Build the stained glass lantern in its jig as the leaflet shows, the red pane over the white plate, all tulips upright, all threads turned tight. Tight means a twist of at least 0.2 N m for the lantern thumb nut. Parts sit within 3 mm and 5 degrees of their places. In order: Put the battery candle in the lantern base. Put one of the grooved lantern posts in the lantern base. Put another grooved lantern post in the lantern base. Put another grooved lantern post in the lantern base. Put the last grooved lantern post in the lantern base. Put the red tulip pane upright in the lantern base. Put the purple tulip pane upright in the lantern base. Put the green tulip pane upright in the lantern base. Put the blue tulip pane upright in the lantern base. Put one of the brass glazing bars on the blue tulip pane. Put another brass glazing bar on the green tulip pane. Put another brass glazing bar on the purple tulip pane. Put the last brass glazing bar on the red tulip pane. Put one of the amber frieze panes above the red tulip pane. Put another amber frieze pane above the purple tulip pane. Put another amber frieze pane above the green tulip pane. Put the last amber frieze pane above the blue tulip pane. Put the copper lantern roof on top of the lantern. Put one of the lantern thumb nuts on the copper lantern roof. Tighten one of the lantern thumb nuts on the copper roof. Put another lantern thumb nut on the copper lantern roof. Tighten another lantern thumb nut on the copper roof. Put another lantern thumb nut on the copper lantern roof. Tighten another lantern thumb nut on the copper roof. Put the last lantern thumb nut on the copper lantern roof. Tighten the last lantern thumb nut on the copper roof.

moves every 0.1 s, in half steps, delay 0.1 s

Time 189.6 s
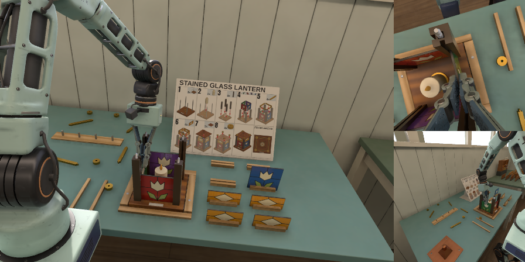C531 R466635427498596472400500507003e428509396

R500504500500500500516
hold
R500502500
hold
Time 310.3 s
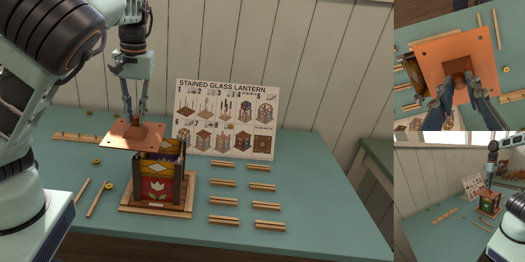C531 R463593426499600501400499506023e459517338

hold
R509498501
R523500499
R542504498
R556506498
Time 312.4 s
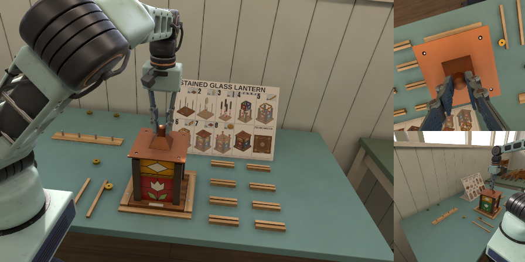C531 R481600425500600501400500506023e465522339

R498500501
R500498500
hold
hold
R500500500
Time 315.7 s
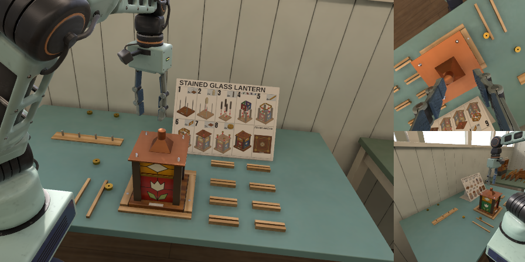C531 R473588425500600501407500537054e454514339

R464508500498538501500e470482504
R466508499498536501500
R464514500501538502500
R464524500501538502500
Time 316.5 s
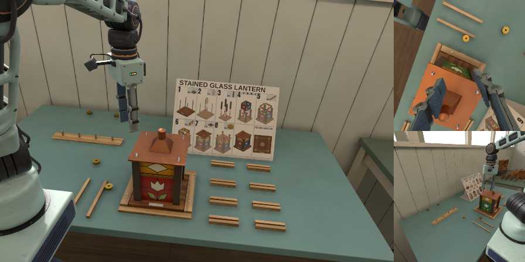C531 R457598426500600500444500583054e439505342

R466568501500536500500e469482534
R466578501500536500500
R466584501500532500500
R468588500501530502500
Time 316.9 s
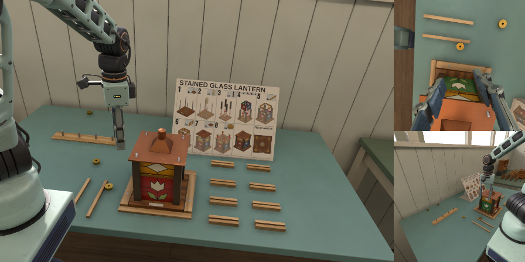C531 R449615426500600499469501595054e432500351

R475576500503526501500
R484560501502522499500e507500540
R485552501502518499500e544510523
R484552501500516500500e558516520
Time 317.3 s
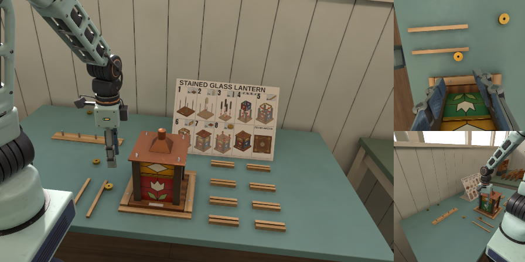C531 R444630425500600500488500599054e426498365

R481556500500518500500e560520526
R478564499500520500500e552522541
R483554500500518500500
R487538500500512500500
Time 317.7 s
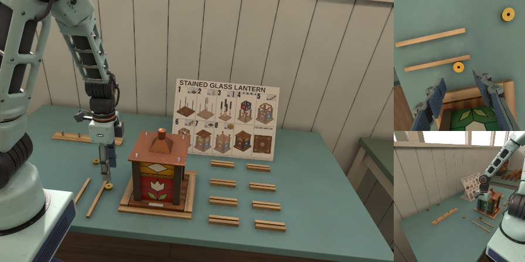C531 R440643425500600499502501600054e439503372

R494518500502508499500
R498504501
R500500500
hold
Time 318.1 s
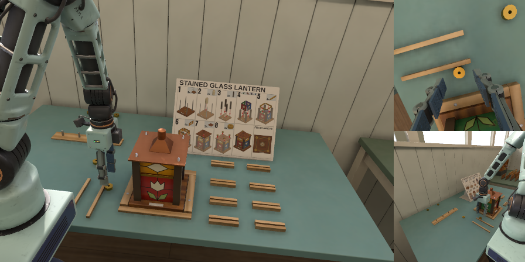C531 R439647426500600500507500600054e442504376

hold
R500504500
R500512500
R497524499
R499532498
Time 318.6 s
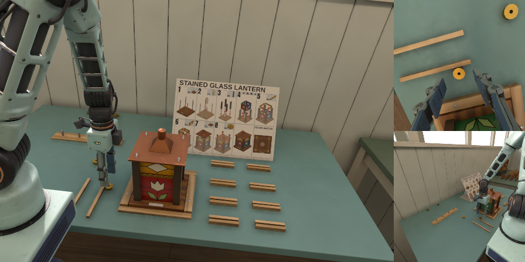C531 R439649426500600500507500600054e443505377

R500534500e531522529
R500534500497500499500e538526525
R500526500e529522517
R498516501e518514511
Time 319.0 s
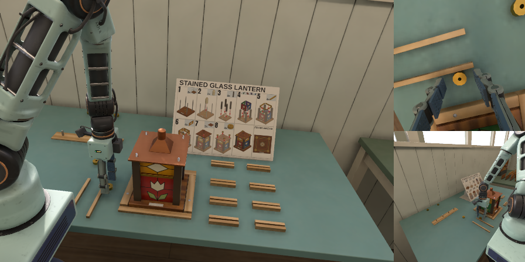C531 R439656426500600499506501600054e449510383

R500508500
hold
R500500500
R500498500502500499460
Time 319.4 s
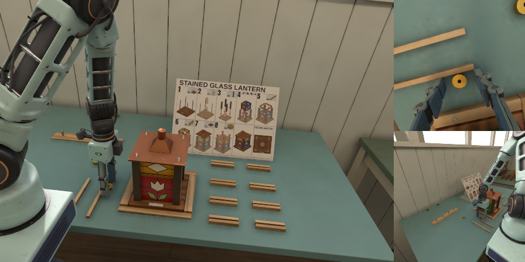C531 R439658426500600499507501600054e452512385

R500500500500500500460
R500500500500500500460
R500500500500500500460
R499500498500500500463
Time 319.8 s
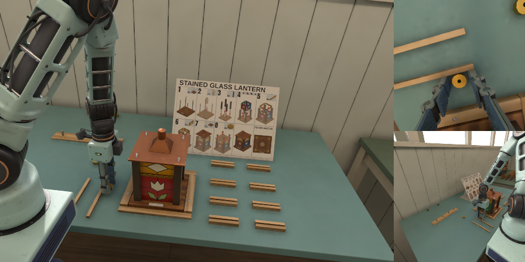C531 R439658426500600500507500600030e452511385

hold
hold
hold
R500492500
R500480500
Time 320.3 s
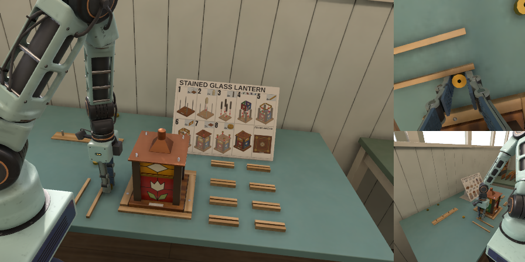C531 R439658425500600500507500600025e452511385

R502464499500498500500
R506448498500496500500
R511430496501492502500
R515420495501486502500
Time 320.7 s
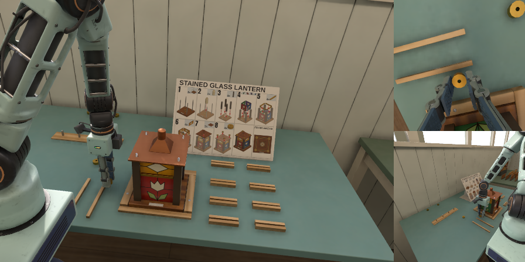C531 R439650425501600500505500600025e448507377

R518426492500484500500e442470437
R519434493500486500500e430472456
R517436494500484500500e427476466
R516440492498484501500e449486463
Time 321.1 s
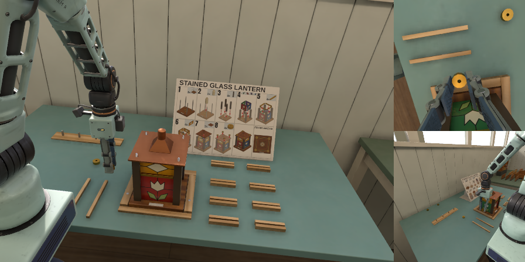C531 R443634424501600501495499600025e435501363

R516442492498486501500e487500451
R516444492500486500500
R522438490500482500500
R527432486500478500500
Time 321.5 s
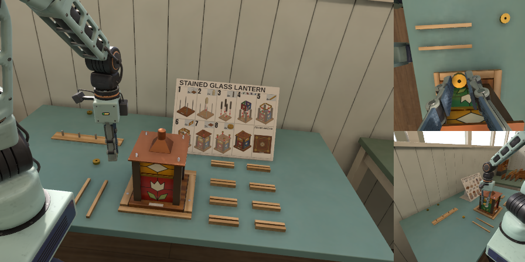C531 R446622422501600500483500599025e430500352

R531438485500474500500
R535450484500470500500e536524450
R537470483497468499500e535522467
R537490483497468499500e530520477
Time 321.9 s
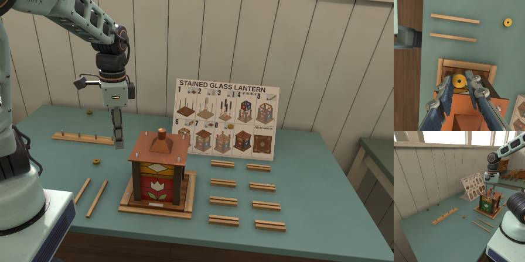C531 R452608419500600501464499593025e437505338

R535500486499470498500
R530502488500474500500
R524502490500482500500
R516500492499488498500
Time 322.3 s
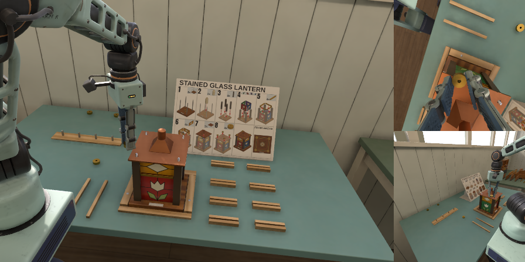C531 R460607415500600500444500583025e443509334

R507500496499472498500
R502500499499438498500e546532480
R502500499500414500500
R500500500500406500500e565552480
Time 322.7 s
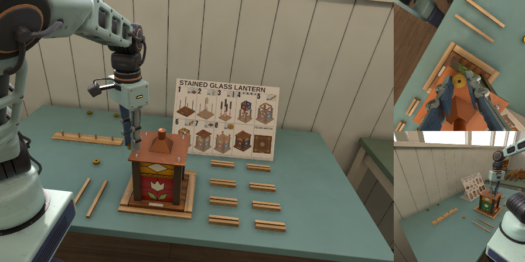C531 R462607414501600500424501565025e448513331

R498502501500408500500
R498502501497410499500e557552493
R500500500497408499500
R500500500500406500500e554556498
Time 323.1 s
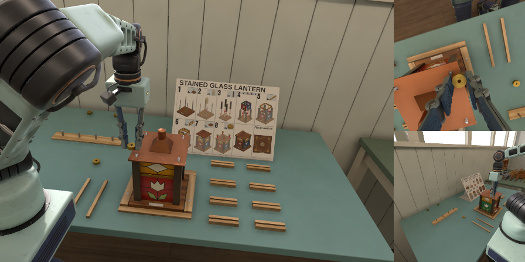C531 R462607414501600500400501500025e462525327

R500500500500408500500
R500500500499410498500e548556505
R498500501497428499500
R500500500498466501500
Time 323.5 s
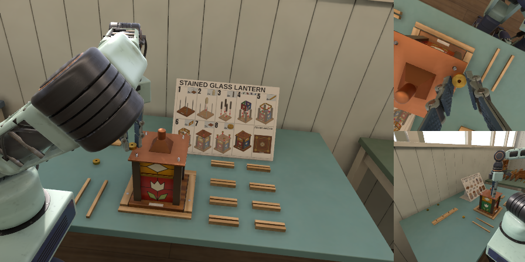C531 R462607414501600501424501435025e473537327

R500500500
hold
hold
R503500497
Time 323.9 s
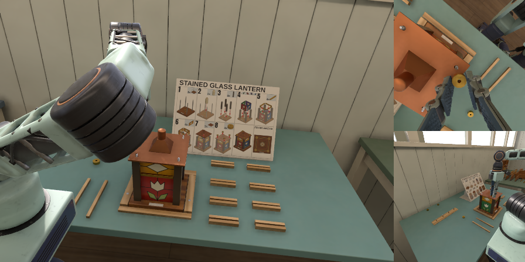C531 R462607414501600500435500424025e475539328

R507502496
R510502492
R513504489
R513504489
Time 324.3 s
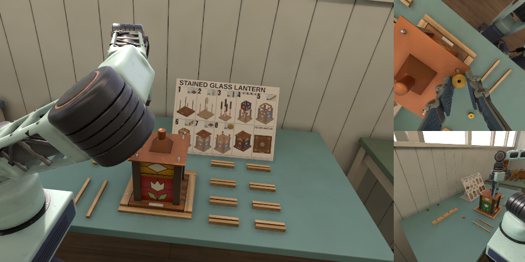C531 R464608413501600500435500424025e475540326

R510506492
R503506497
R500508500
R500510500
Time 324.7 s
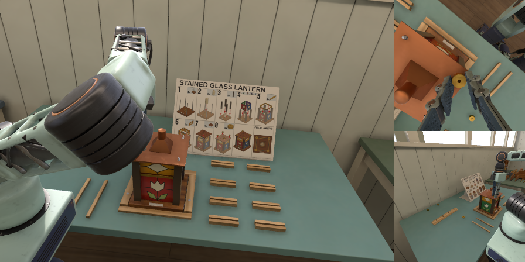C531 R465609412501600500435500424025e475541324

R500510500
R500508500
R500504500
hold
hold
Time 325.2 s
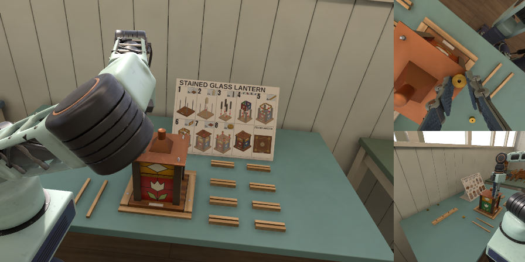C531 R465611412501600500435500424025e475542324

R500504500502542499500e486484496
R500504500502586499500
R501504502500600500500e455442499
R501504502500602500500
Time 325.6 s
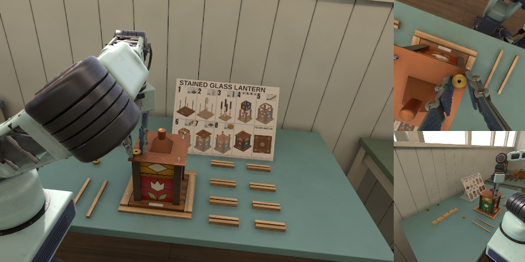C531 R465611412501600500410501456025e471537324

R503504501500604500500e447440506
R503502501500602500500
R503502501502604499500e441442514
R502502499502604499500
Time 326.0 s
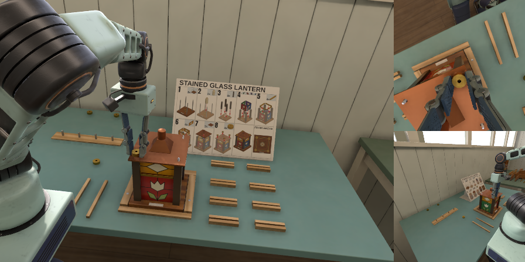C531 R466611412501600500405501531025e460524326

R502502499500604500500e436444524
R502502499500604500500
R502500499500604500500e433450534
R502500499500602500500
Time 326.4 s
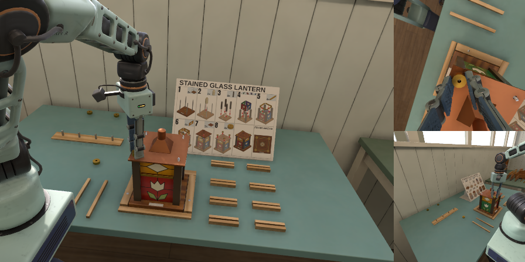C531 R466611411501600500455500589025e446512331

R502500499500602500500e432458542
R502500499500602500500
R502500499500602500500e438468547
R502500499499602498500
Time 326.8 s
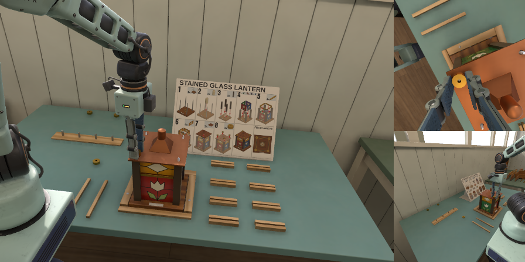C531 R466611411500600500531500595025e432503340

R502498499499600498500e450480540
R502498499499596498500
R502498499500560500500
hold
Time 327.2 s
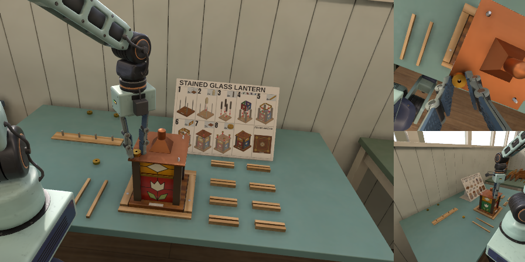C531 R465611411500600500586500552025e421498348

R504498499499502498500
hold
hold
R504498499500500500510
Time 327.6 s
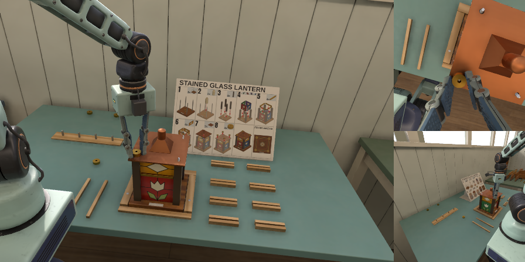C531 R465611411501600500587500549025e420498350

R504498499500500500508
hold
hold
R498500501499492498500
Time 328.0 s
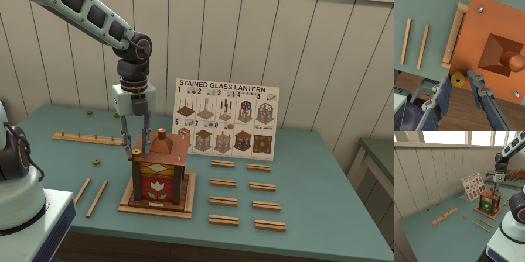C531 R466611411500600500588500548033e420498350

R498500501499456498500e519506481
R500502500500416500500
R500502500500398500500e548518460
R500500500500398500500
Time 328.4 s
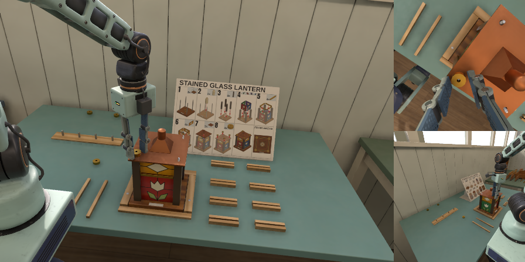C531 R466611411501600500559499581033e424499346

R498500501500400500500e559528456
R500500500497396499500e565536456
R500500500497398499500
R498500501498398501500e569544461
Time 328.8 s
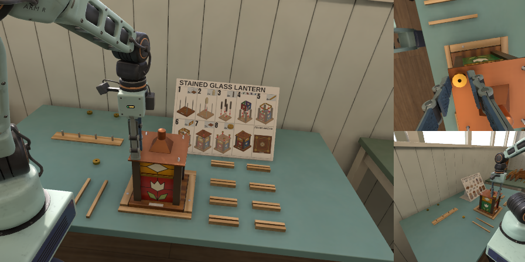C531 R466611411501600500485500599033e436505336

R500502500500398500500
R500502500500398500500e567552468
R498500501498398501500
R500500500497398499500e563558480
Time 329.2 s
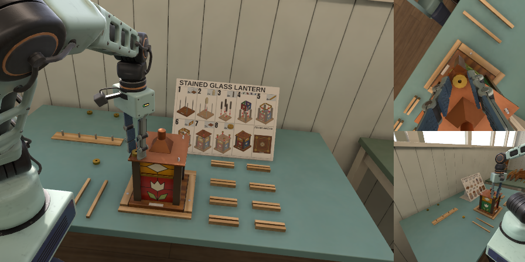C531 R465611411501600500420500560033e451516328

R500500500499396498500
R500500500500398500500e557560487
R498502501498398501500
R500502500498398501500e552562499
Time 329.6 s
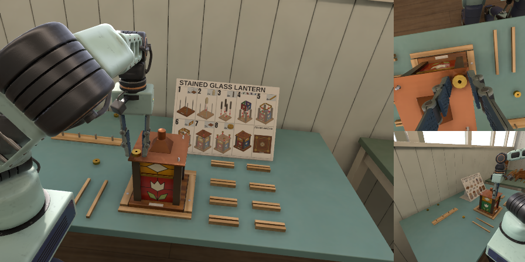C531 R466611411501600500401501485033e464529324

R500500500499396498500
R500500500500398500500e546562503
R498500501498398501500
R501502502499396498500e525534506
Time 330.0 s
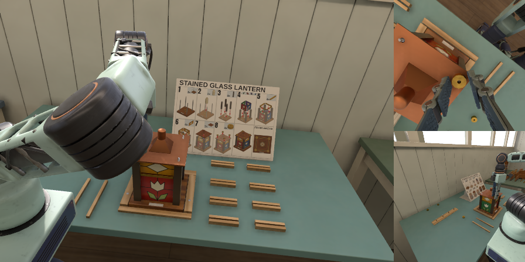C531 R466611411501600500440501420033e475542324

R500502500499396498500e505508502
R499500498500398500500e500502500
R500500500500398500500e500500500
R500500500500396500500e496492501
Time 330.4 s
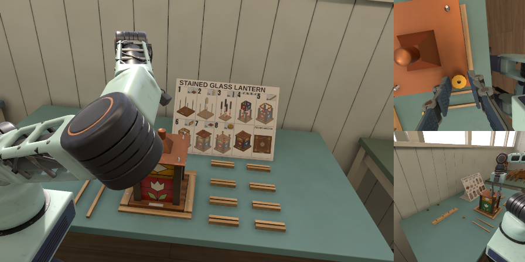C531 R466611411501600500515500401033e478547324

R498500501499396498500e503502503
R500500500499406498500e503504501
R500500500500442500500
R500500500500480500500
